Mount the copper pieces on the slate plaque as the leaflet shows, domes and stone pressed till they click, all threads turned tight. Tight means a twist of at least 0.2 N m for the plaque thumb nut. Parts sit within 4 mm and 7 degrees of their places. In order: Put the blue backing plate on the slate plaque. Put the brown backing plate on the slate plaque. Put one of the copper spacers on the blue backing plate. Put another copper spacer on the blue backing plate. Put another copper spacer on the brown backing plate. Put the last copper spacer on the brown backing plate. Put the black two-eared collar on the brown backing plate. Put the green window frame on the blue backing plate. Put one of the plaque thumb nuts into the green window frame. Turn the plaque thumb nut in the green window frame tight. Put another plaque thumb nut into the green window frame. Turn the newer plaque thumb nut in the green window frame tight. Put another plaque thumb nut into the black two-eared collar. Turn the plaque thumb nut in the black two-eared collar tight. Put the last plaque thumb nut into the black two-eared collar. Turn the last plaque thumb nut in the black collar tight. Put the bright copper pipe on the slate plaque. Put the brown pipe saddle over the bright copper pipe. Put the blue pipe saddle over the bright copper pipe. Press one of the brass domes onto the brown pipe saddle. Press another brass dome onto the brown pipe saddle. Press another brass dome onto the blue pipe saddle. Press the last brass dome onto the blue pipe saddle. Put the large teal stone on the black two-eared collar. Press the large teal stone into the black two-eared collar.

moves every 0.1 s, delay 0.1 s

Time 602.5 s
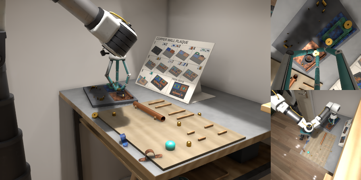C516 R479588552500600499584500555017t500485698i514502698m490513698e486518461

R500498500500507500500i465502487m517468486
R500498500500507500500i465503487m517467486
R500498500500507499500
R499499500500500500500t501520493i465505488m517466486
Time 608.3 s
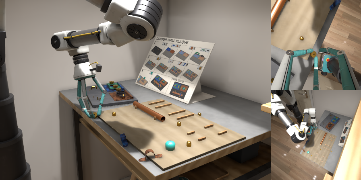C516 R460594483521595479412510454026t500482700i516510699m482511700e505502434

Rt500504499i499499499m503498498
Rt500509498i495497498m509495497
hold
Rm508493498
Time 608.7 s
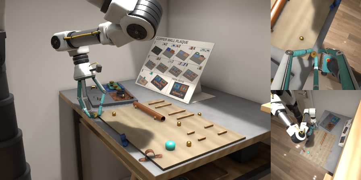C516 R460594483521595479412510454021t500483699i512507698m484512699e505502434

Rm506491498
hold
hold
R499489500i499499499m506490497
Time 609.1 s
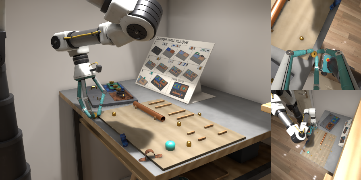C516 R460594483521595479412510454019t500483699i510506697m485511700e505502434

R500478502499498499500
R505467513495493499500t500506498
R511463527491487499500
R519468544486481499500e505465560
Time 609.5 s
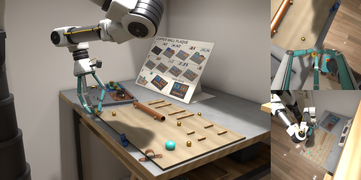C516 R462587485523595478414509450018t500483699i509505696m485511700e506498439

R526477556482477499500e501450580
R531487564479475500500e492453584
R533493567478475501500e481467577
R533498567478475502500e472478572
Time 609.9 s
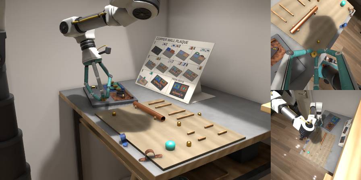C516 R470580500530590467428499431018t500483699i509505696m485511700e506487460

R532500566478476503500e465480570
R530502561481480503500e463487560
R527504554486485503500e464496548
R519508538492491502500
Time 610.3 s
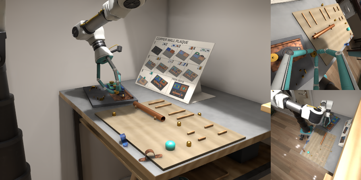C516 R482580524539579453451474416018t500483699i509505696m485511700e491480488

R512510523
R505508511
R502504504m506490497
hold
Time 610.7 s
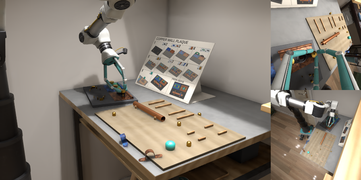C516 R487583533540577451456469415018t500483699i509505696m485511700e486482493

R499499500500499499500
hold
hold
hold
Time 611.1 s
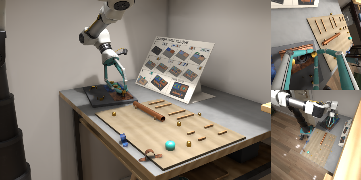C516 R487583533541577451457469415018t500482699i509505696m484510700e486482493

R498500499499500498500
R498501499498500497500
R498503499
R498505500t500503499m503495498
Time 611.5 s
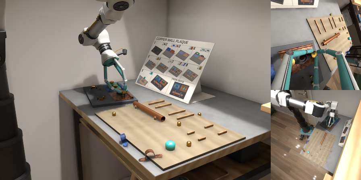C516 R487583532542576451457469415018t500482699i509505696m484510700e485482494

R498506500t500499500m500500501
Ri501501500m499500500
Rt500499500i502501500m499501500
R499498500t500498500i503502500m498501499
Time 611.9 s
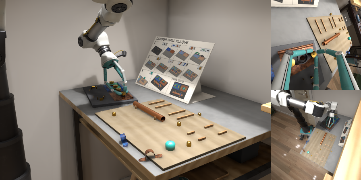C516 R487585532543575450456469416021t500481699i509505696m483511700e484484494

Rt500497500i503502500
Rt500495500i507504501m497501500
Rt500497500i508504502m497501500
Ri507504502m498500500
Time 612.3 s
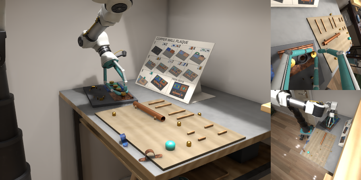C516 R487585532543575450456469416027t500477699i513508697m481512699e484484494

Ri504502502
Rm500499500
R499497500501498502500t500504499i496498499m506496498
R499494499502496506500t500501500i500500501m501500500
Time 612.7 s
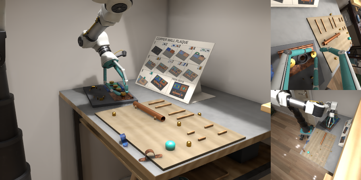C516 R487585532543575450456469415035t500476699i520512699m479512699e484484494

R500492498505490513500t500504500i495497499m505497499
R501491497508485521500t500498501i503501501m498501501
R501493496511479526500i502501500
R501496496514476528500
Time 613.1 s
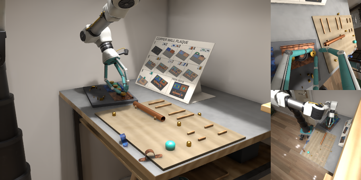C516 R487584533533587463477469408032t500477699i519511699m481511699e495479484

R501498496516473528500
R502499497518473527500
R502500496518474524500
R502501497517477519500e521498447
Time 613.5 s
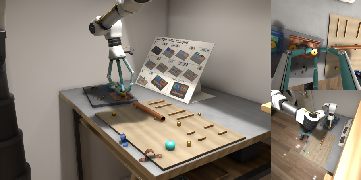C516 R487585533511599488515486402034t500476700i520511699m480511700e507476463

R500504498512484513500
R499505499508491507500t500503500i498499500m503499500
R498505500t500509500i493496500m507496500
Rt500502500i498499500m502499500
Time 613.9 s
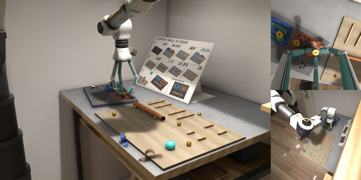C516 R486586533501600500530499405031t500478700i519511699m482511700e511476454

Rt500506498i492496498m508495497
R499500500500504500500t500510496i486492495m514492495
R499500500500524500500t500515495i482490493m518489493
R499500500500548500500t500511497i486492495m514492495
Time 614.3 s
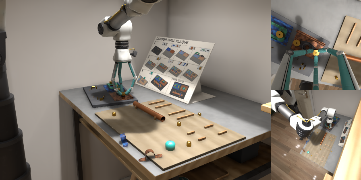C516 R486587533500600500523500403019t500484698i515508699m487508698e511477453

R500500500500565500500i485492495
R500500499500573500500m514492495e498514494
R499500499500575500500t500511497i483491494m515491494
R499500499500576500500t500512497m516491494
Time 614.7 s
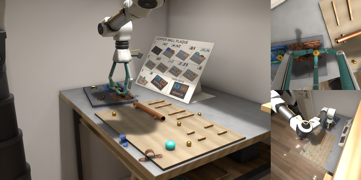C516 R486587533500600500446500416019t500484698i514508699m487507698e510482451

R499500500500576500500
R499500499500575500500e497514494
R499500499500575500500
R498500499500575500500
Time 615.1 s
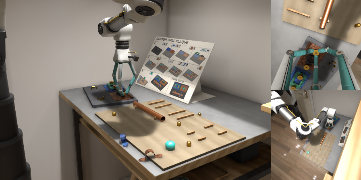C516 R486587533500600500401500488019t500485699i514508699m487507698e509487449

R498500499500576500500
R498500499500576500500
R498500500500576500500e495516495
R498500500500576500500
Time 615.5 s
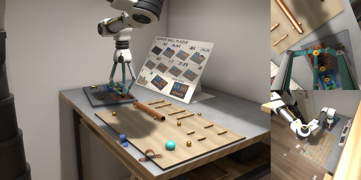C516 R486587533500600500421500561019t500484699i514508699m487507698e508491447

R498500500500575500500
R498500500500575500500
R498500500500575500500e493517495
R498500501500576500500
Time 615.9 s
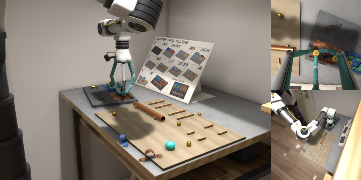C516 R486587533500600500497500600019t500485699i514508699m487507698e506497445

R497500501500576500500m517492494
R498500501501576500500
R498500501501576499500e490519495
R498499501500575499500
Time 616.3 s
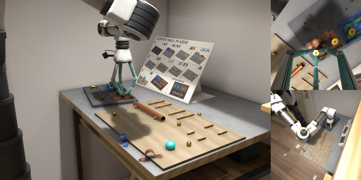C516 R486587533500600500576500565019t500484699i515508699m487508698e503503444

R498500501500575500500
R498500501500576500500e488520496
R499500501501576499500
R499499501500572499500t500509497i487494496m512494496
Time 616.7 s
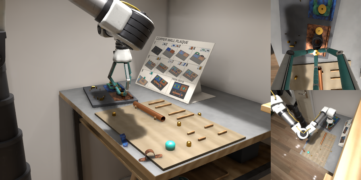C516 R486587533500600500596500472019t500485699i515508699m487508698e498512443

R499498501500551499500t500503499i495498499m504498499
R499497501t500499500i501500500m499500500
Rt500499500i501501500m499501500
Rt500498500i502501500m499501500
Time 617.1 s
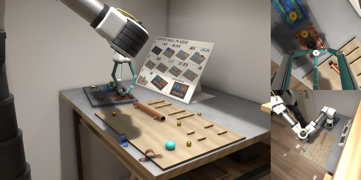C516 R486587533500600500575500433023t500483699i516509699m485509699e495516442

R499498501500501500500t500498500i502501500m499501500
Rt500498500m499501500
hold
hold
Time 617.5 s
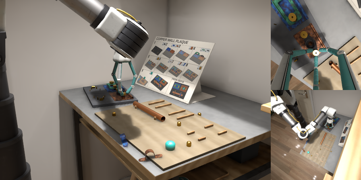C516 R486587533500600500574500433027t500480699i518510699m484510699e495516443

R499497499500476500500
R500496499500452500500e513482498
R500496499500435500500m499500500e517477499
R499497499500430500500t500499500i500501500m498500500e516476500
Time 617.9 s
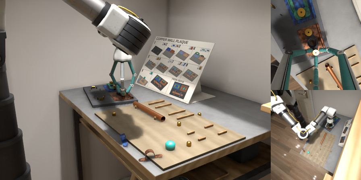C516 R486586533500600500592500460027t500480699i518510699m484510699e496514443

R499499499500428500500m498501500
R499499500500428500500t500498500i501501500m498501500
R499499500500427500500
R499498500500427500500e512479503
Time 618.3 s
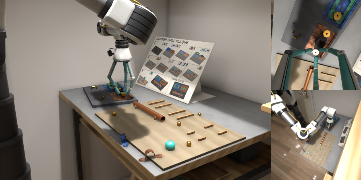C516 R487586533501600500586499551031t500478699i519511699m481511699e502505443

R499498499499427500500
R498499500499428500500
R498499500499428501500
R498499500500427501500
